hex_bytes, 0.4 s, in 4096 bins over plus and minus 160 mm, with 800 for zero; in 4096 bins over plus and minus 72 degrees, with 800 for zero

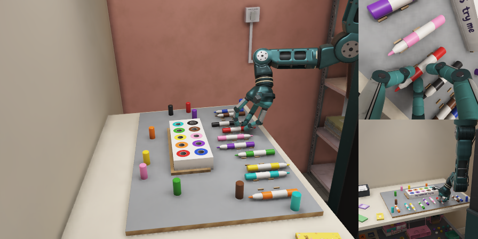R 210 458 937, -47 88 -4, -51 -23 83, 20, tips 0 -15 152, 21 12 152, -13 8 153. Camera 498, -2 41 91, 100 6 0

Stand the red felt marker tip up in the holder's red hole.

9E18236B58A479B937F6E800800800800800800800800800
